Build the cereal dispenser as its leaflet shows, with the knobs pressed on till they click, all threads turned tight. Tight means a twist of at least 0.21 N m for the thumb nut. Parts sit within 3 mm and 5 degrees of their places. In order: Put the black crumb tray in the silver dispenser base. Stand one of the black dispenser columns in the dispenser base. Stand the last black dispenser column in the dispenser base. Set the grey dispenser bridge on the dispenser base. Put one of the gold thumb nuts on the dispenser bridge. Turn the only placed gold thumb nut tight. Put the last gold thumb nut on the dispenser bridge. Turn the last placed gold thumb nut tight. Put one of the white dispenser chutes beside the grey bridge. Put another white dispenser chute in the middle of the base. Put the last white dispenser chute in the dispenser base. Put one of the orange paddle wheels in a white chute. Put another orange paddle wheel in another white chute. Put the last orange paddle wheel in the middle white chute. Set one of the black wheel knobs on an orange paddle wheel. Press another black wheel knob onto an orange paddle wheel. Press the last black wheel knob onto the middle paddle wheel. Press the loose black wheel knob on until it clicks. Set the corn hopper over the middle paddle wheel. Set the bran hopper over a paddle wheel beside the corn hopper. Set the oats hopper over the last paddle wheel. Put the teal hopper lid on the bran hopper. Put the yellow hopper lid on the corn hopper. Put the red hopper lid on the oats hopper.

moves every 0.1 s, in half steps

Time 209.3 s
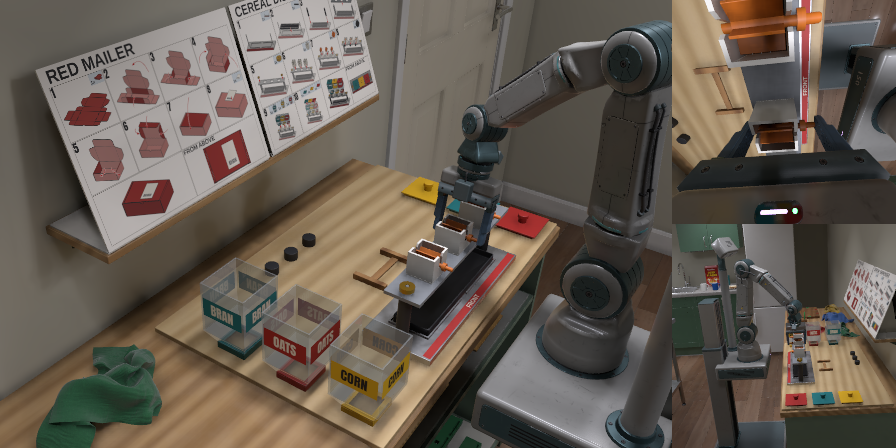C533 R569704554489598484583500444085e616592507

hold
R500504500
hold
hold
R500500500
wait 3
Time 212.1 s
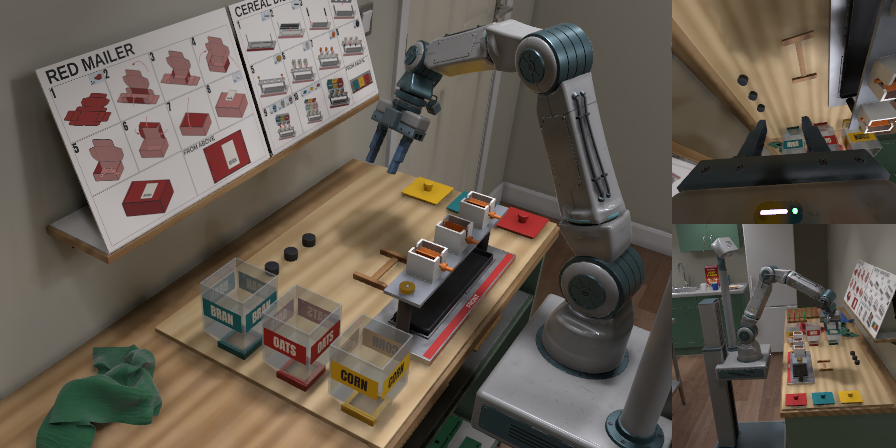C533 R529684588464589471570505428050e590603532

R437558551488512514500
R445574545488512514500
R452586540488512514500
R454594537485512514500
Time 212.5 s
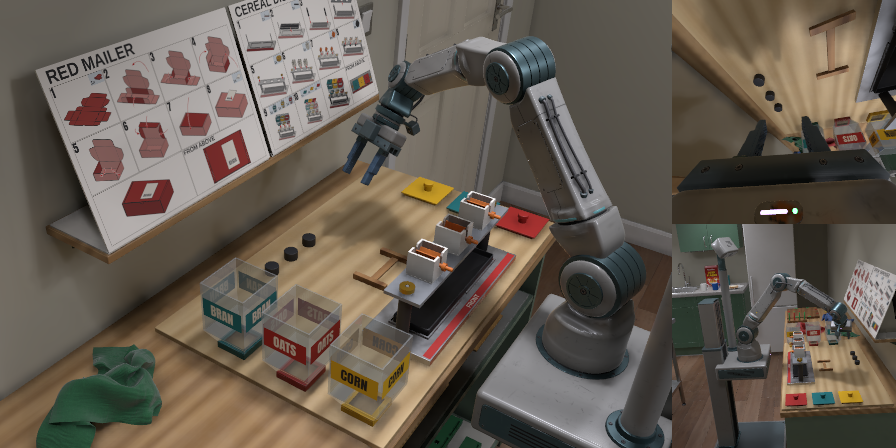C533 R517698598454582467563504423050e581613546

R456596538487512512500
R456596536487510512500
R457594531487510512500
R458586524488508511500
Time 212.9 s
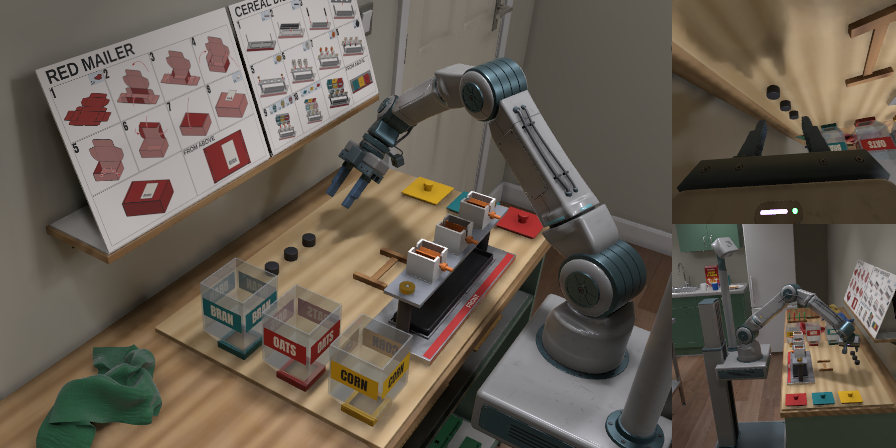C533 R508717605445575463557501418050e575628559

R460574513491506508500
R463558497496504505500
R471542488
R484520491
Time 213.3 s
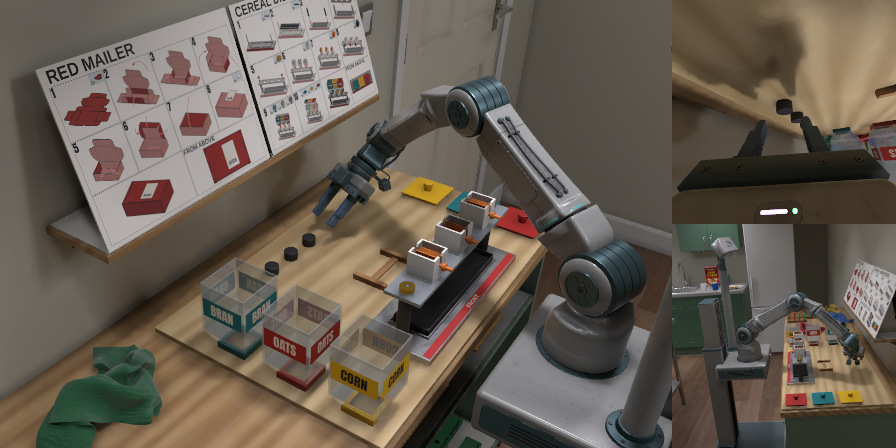C533 R501730606441571461555500417050e571638565

hold
hold
R500500500
hold
hold
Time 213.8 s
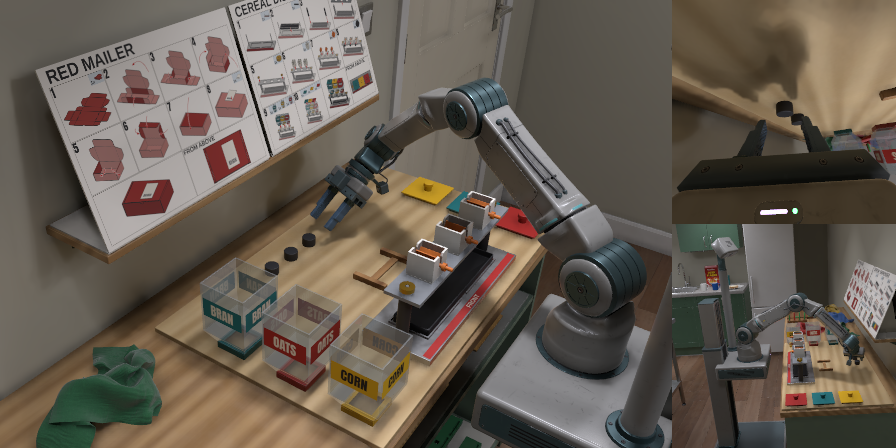C533 R500731605441571461555500416050e570639565

R491514492
R482528484
R475538480
R476532482
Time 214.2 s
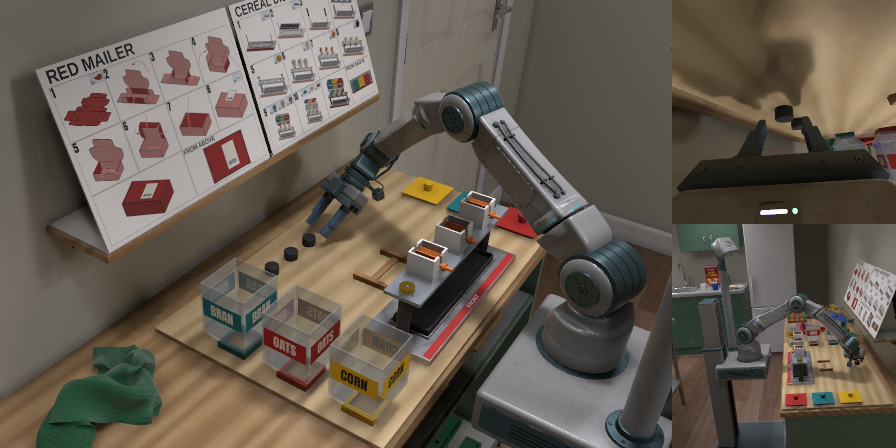C533 R497735603441571461555500416050e568641565

R481526486
R484518488
R491512495
R496504499
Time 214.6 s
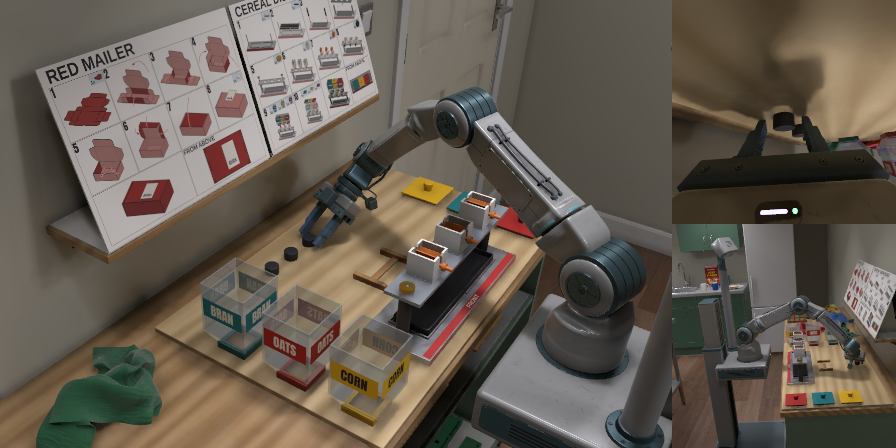C533 R494740601441571461555500417050e566644565

R500500500
R500498500500500500460
R500500500500500500460
R500500500500500500465
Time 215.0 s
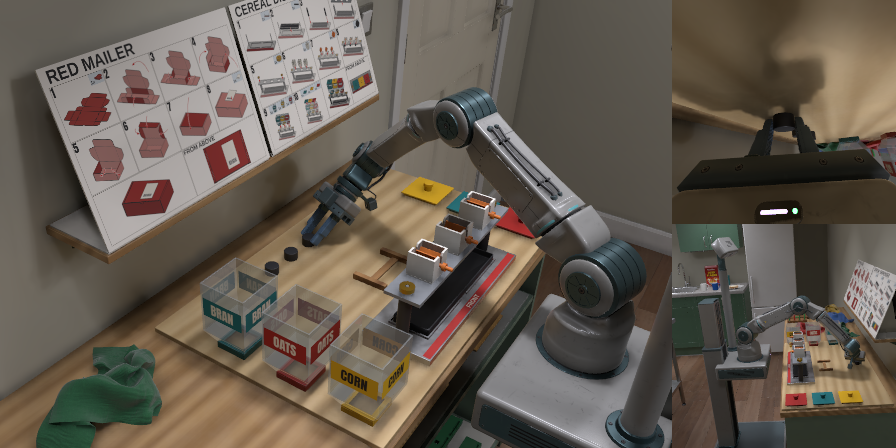C533 R494740601441571461555500416031e566644565

hold
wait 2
R503476500
R510452498502498504500
R525426495506496511500
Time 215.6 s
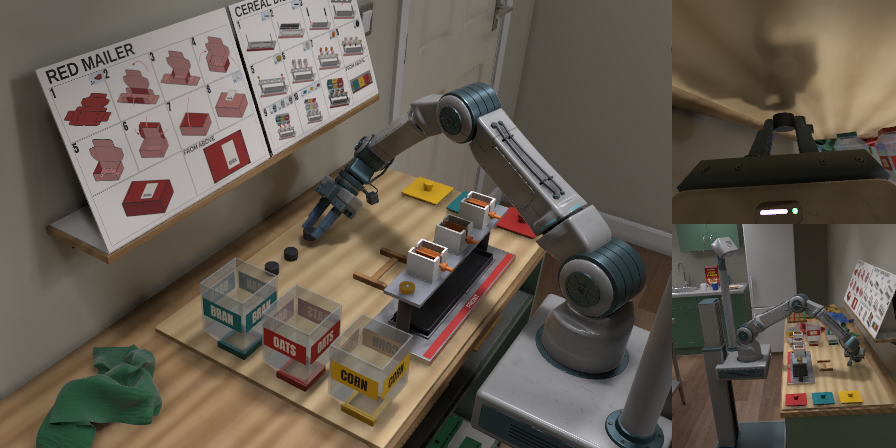C533 R495734600440570462556502417030e568641564

R542416491511492518500
R555406489514490523500e556420475
R562402487515488526500
R563402489517488526500
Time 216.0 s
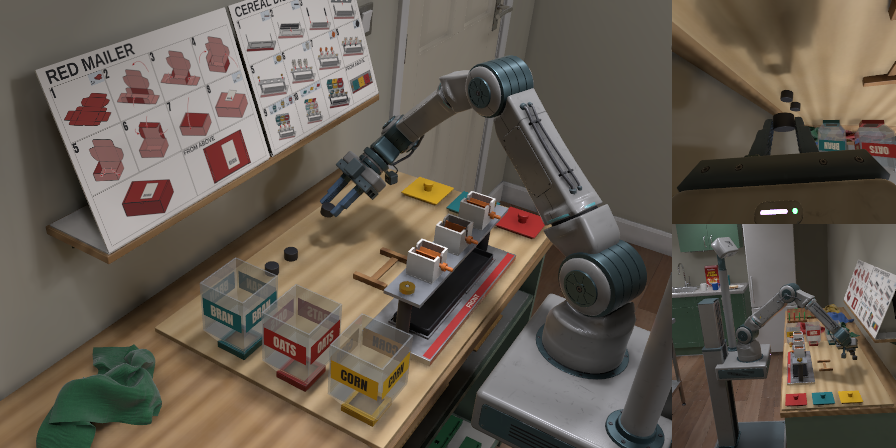C533 R506715598432564464559519422030e578625559

R563400489517488526500
R563400486517488526500
R563402486517490526500
R567410487519490524500
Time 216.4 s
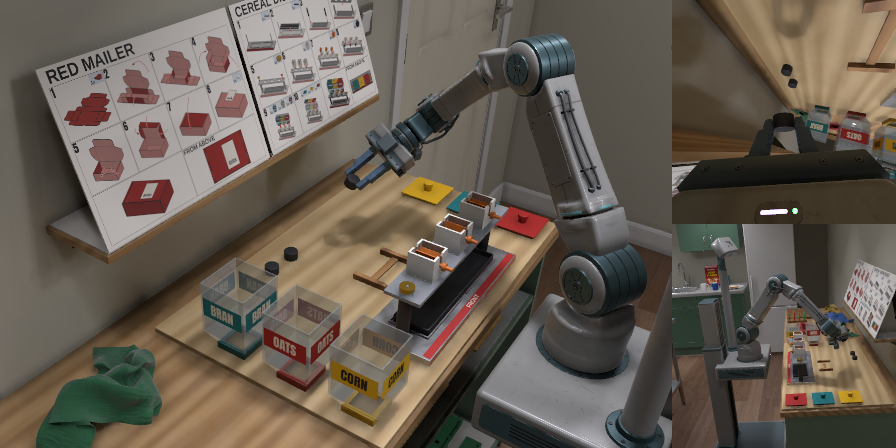C533 R518695596423555467559540430030e592612552

R573418487519490524500
R580430485519492524500
R585442484520492526500
R592456482520492526500
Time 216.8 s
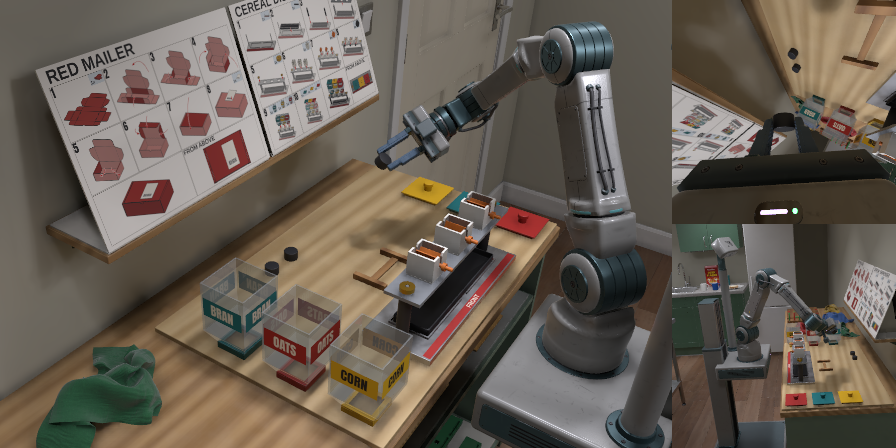C533 R535682592416546470554559440030e604603543

R596468481520492526500
R602482480521494524500
R609490478521494524500
R613494479521494524500
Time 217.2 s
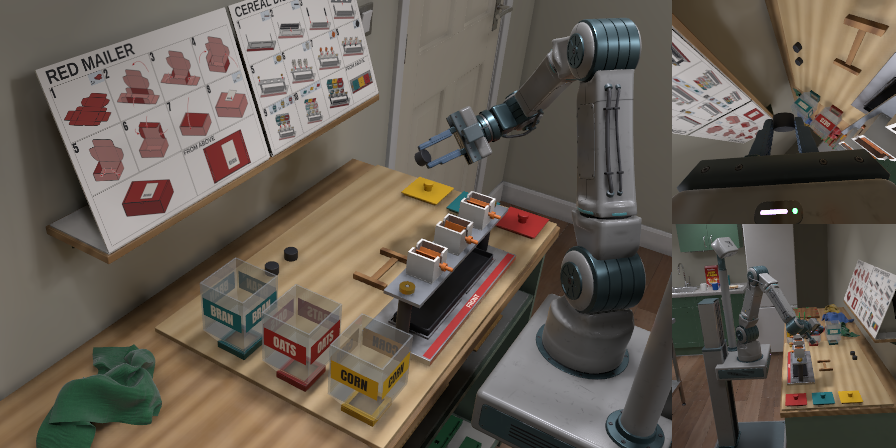C533 R556678588411535473545576452030e613600538

R613498479520494523500
R613498479521496524500
R613498479523496523500
R613500479523498523500
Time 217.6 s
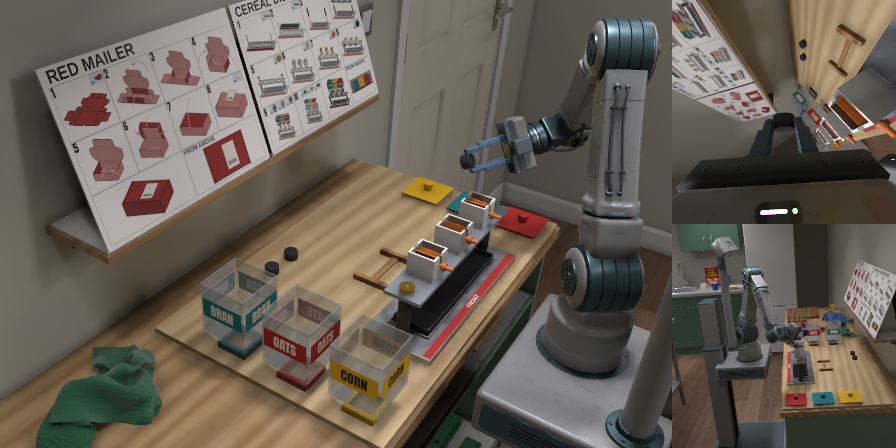C533 R578677584406525475532589466030e621599538

R609508478523498523500
R599522480521498524500
R591540484523498523500
R580560487523498523500
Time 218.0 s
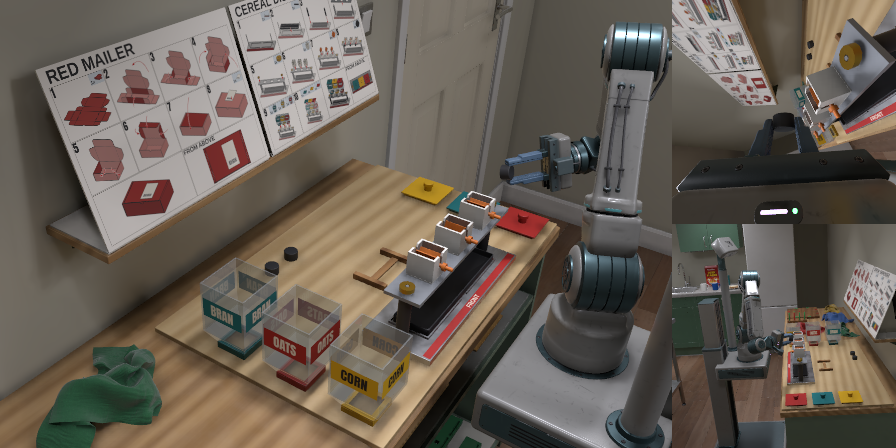C533 R598682580403513478517597482030e629603544

R569576488523500523500
R559590490523502523500
R550592491523502520500e577576573
R525570490517502514500e563558547
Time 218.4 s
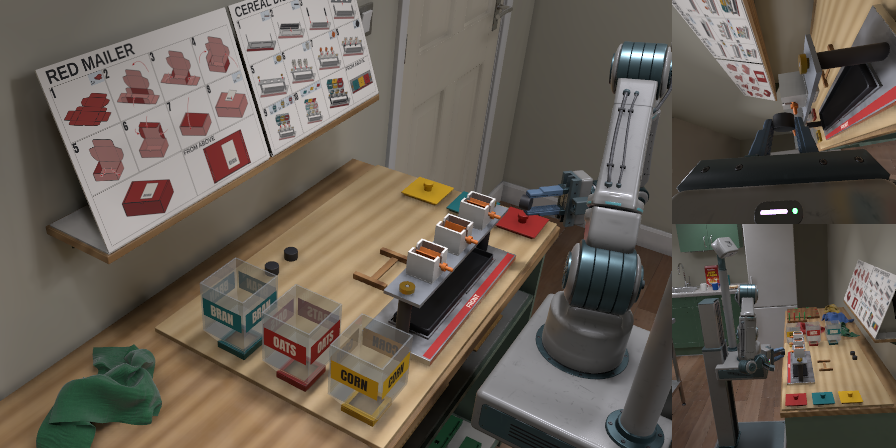C533 R609699578402501480502600497030e641616561

R498542490512500508500
R485518492
hold
hold
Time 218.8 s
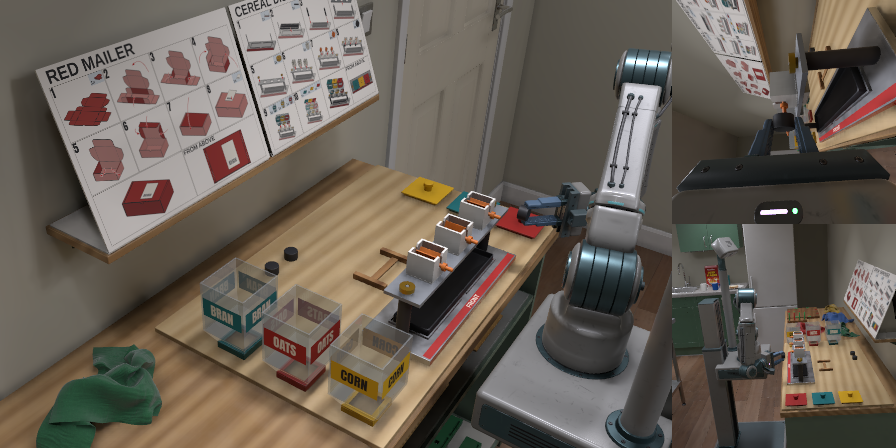C533 R608703576402500480500600500030e645620564

hold
hold
R504500498500508500500
R505500497498514499500
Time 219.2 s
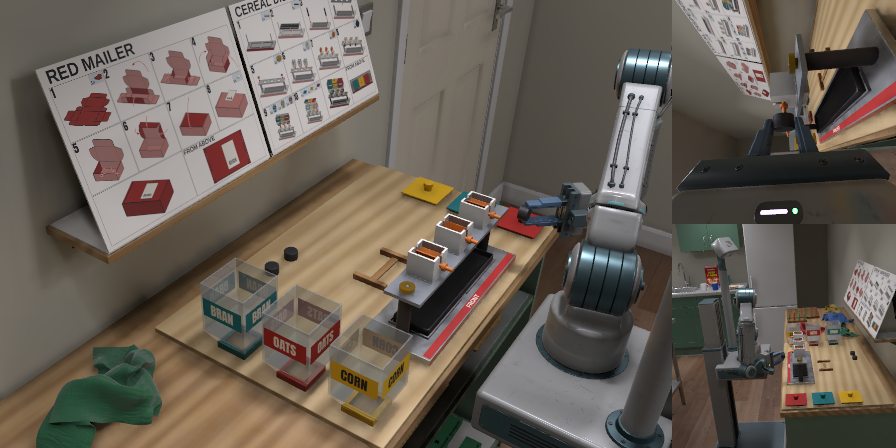C533 R608703576401500483500600500030e645620564

R510500498500522497500
R511500502501524498500
R512500505500526500500
R509498505499526502500
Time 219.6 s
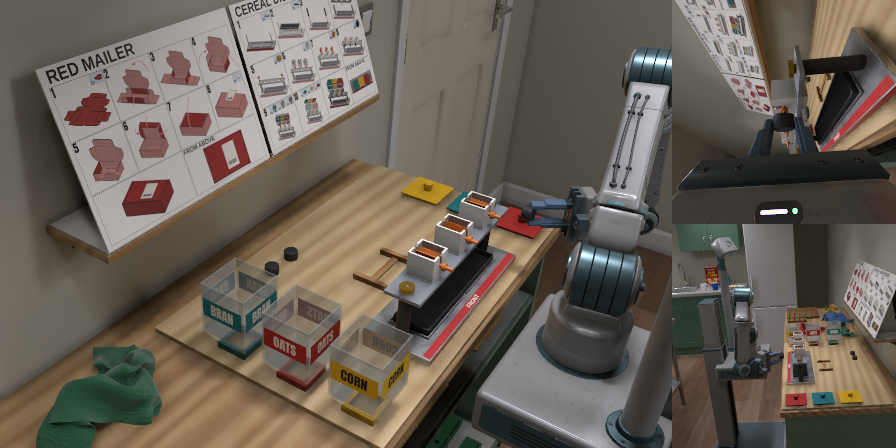C533 R610703577400501500501600500030e648618561

R493498505500518503500
R480500501500510503500
R480500501
R492500501
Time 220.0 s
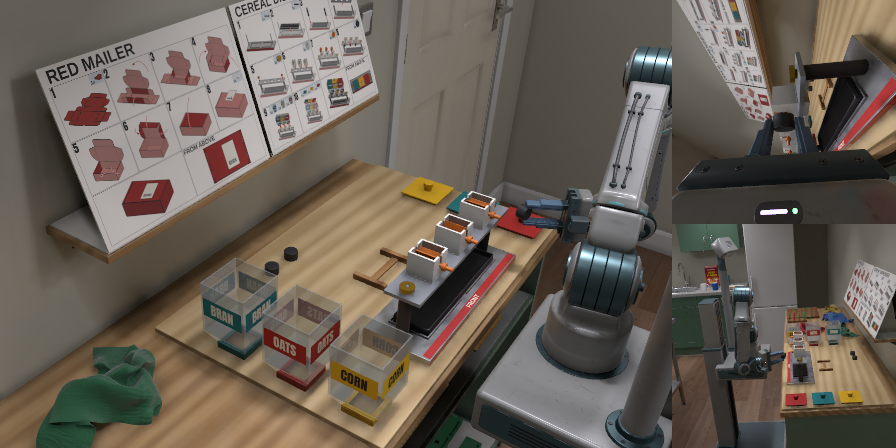C533 R608703577400499507499600500030e648618560

hold
hold
hold
R485500484
R467502468
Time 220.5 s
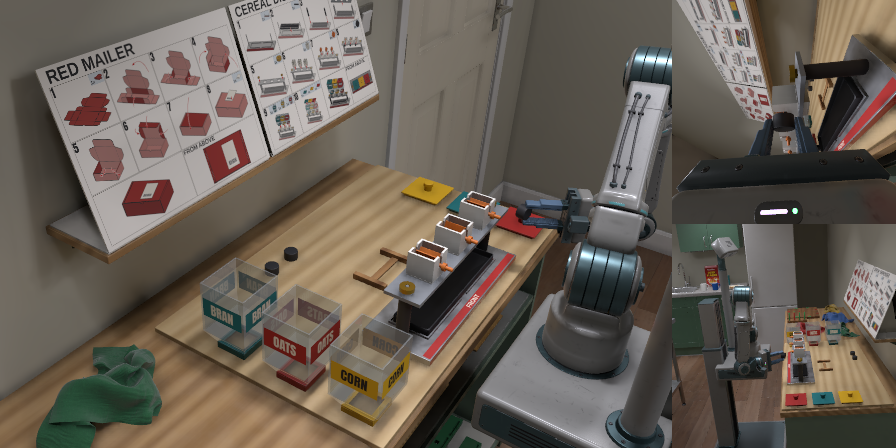C533 R607703576400499507499600500030e648618560

R455502458
R455502461501500498500
R463500478
R471500496
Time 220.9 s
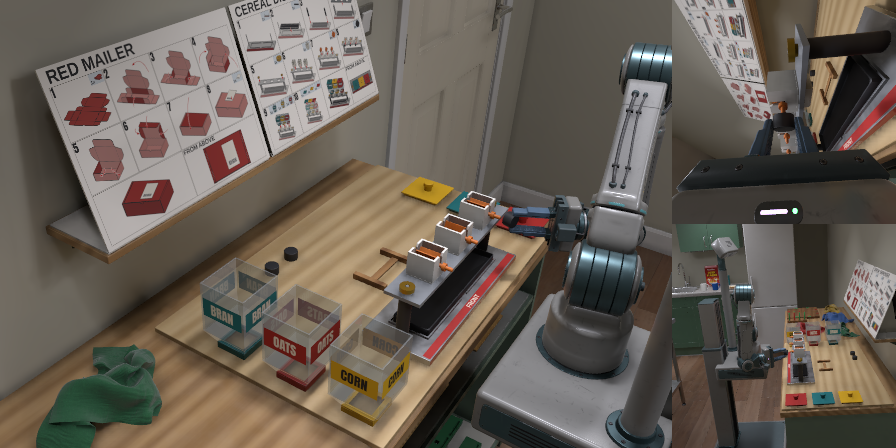C533 R598703569400500507500600500030e645616559

R478500510
R482500511
R488500508
R492502506498502499500
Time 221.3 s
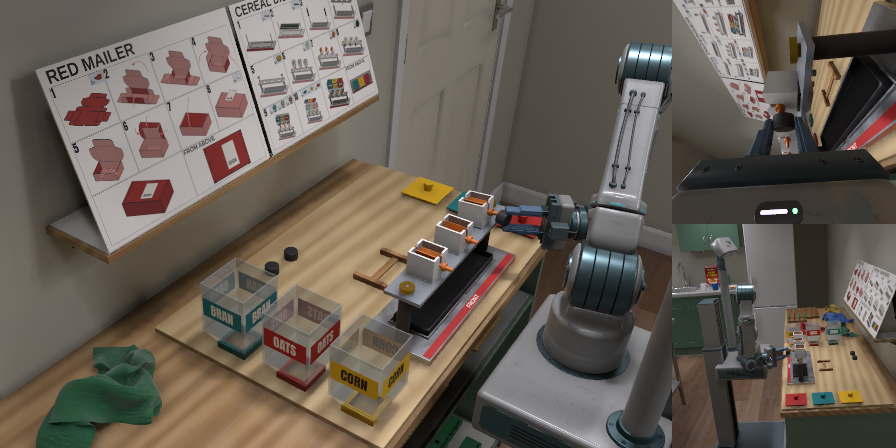C533 R595703570400499506499600501030e643616560

hold
hold
R505500497
R515500492
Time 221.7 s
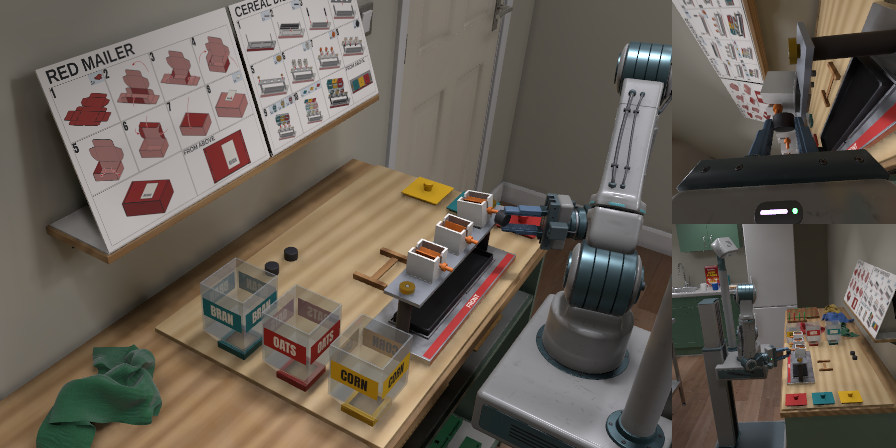C533 R595703570400500507500600500030e643616560

R522500487
R523500486
R514500491
hold
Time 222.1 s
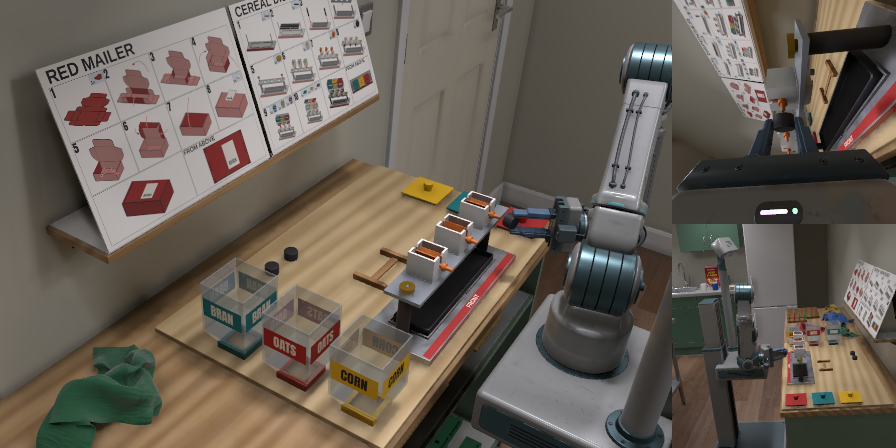C533 R599703568400500507500600500030e645616559

hold
R500500500
hold
R510500506
R527500521
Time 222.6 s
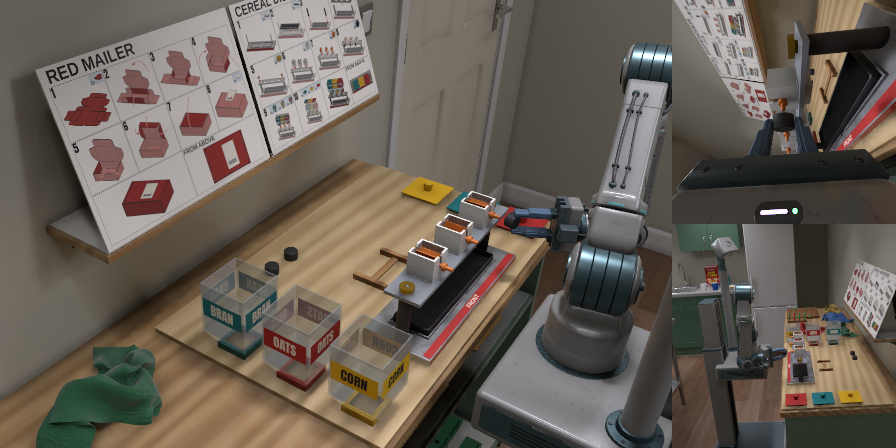C533 R600703569400500507500600500030e646616559

R545500534
R555498543
R542498537
R512498526
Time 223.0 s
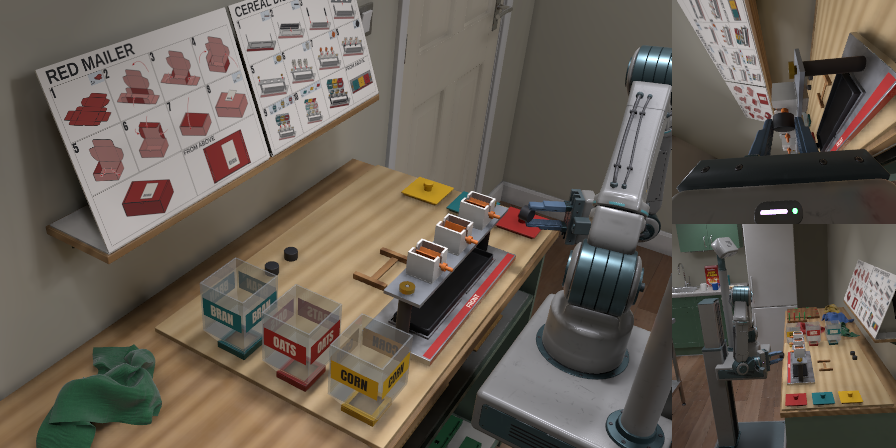C533 R609703576400500507500600500030e649617559

R489500512
hold
R497500500
hold
hold
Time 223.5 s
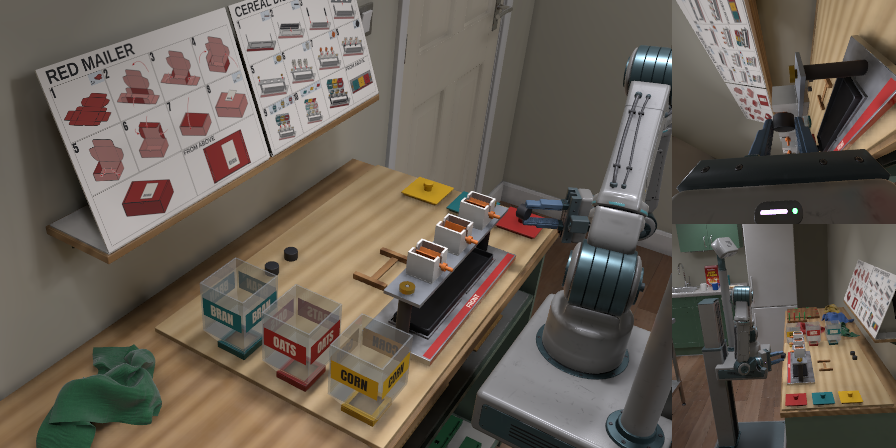C533 R608703577400500507500600500030e648618560

R485500484
R467500468
R455500458
R456502462
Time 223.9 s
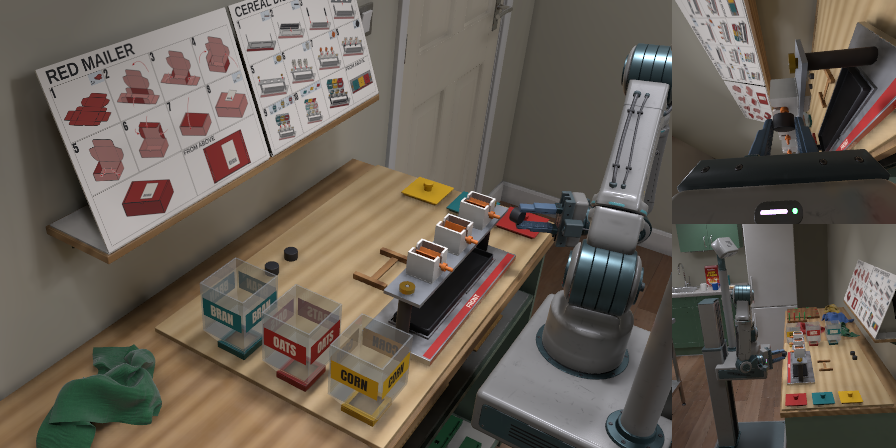C533 R602703572400500507500600500030e646616559

R463502478
R470500498
R476500509
R482500511
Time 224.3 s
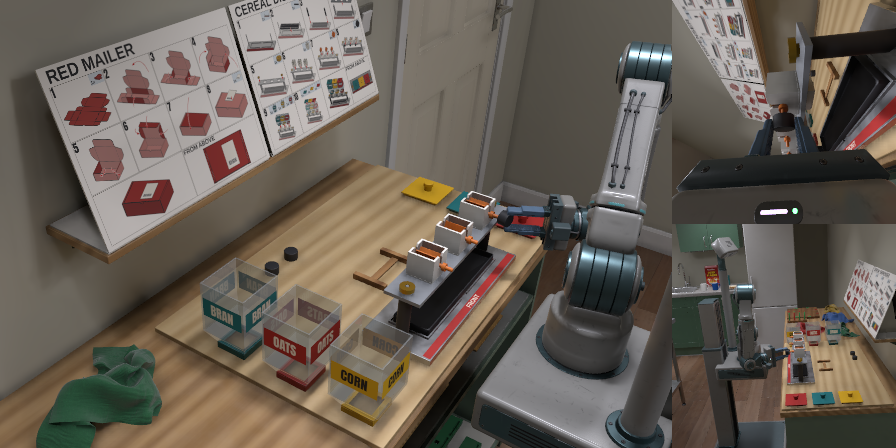C533 R596703570400500506500600500030e644616559

hold
R491502508
hold
hold
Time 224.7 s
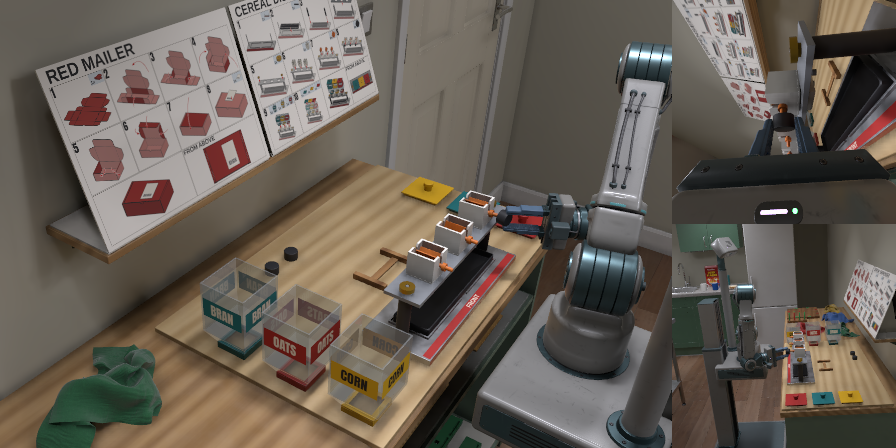C533 R596703570400499506499600500030e643616560

R500504503
R510504495
R518502489
R522500484
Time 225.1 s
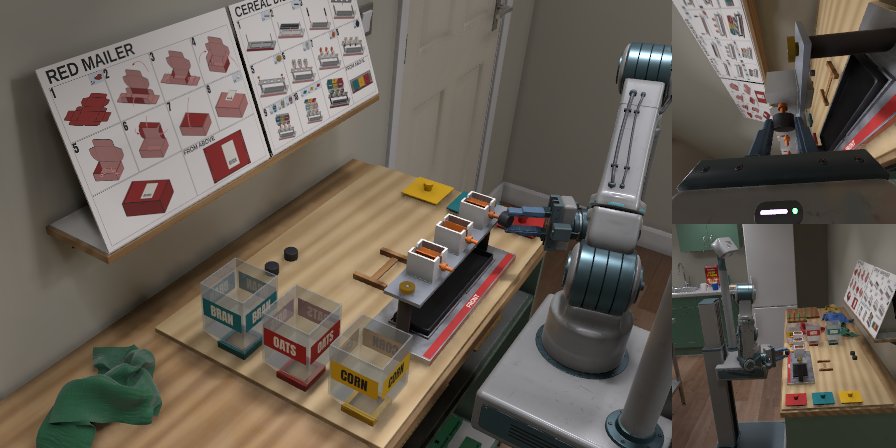C533 R597703569400500507500600500030e644616559

R515500492
R507500498
hold
hold
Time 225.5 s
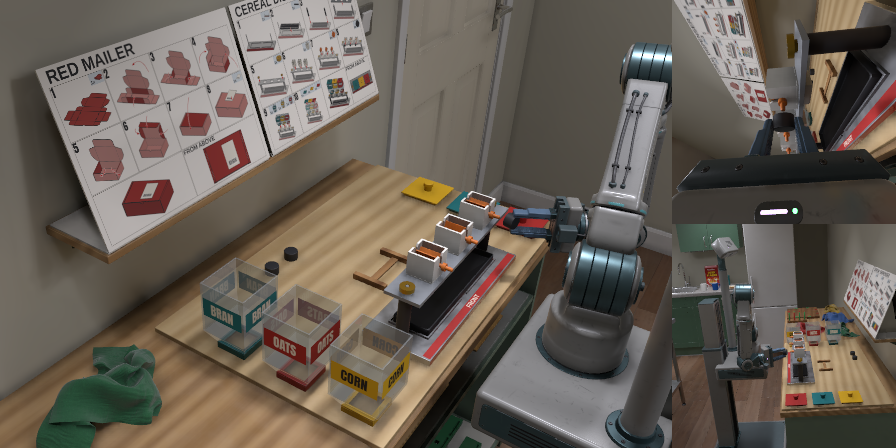C533 R599703568400500507500600500030e646616559

R518498513
R536498526
R552500540
R551500542
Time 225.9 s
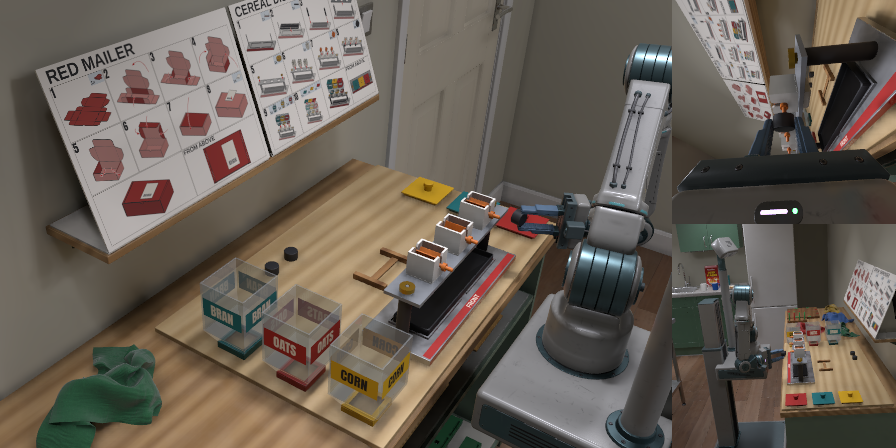C533 R605703573400500507500600500030e647617559

R528500532
R498498517
R486498507
hold
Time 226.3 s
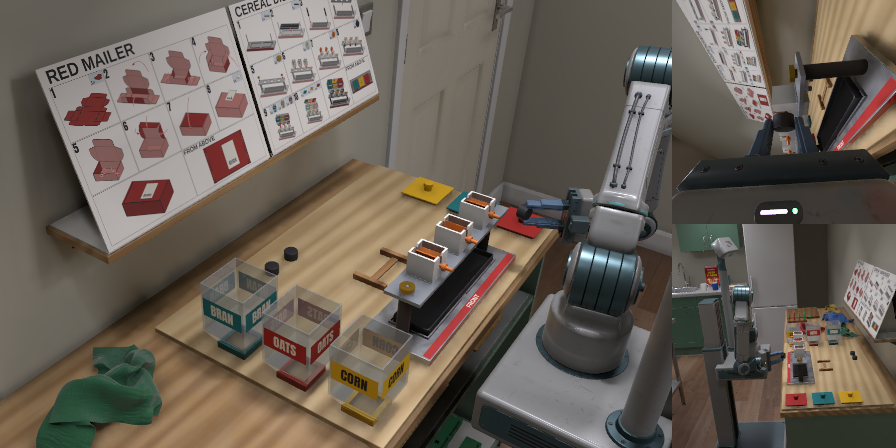C533 R608703577400500507500600500030e648617560

hold
hold
hold
R485500484
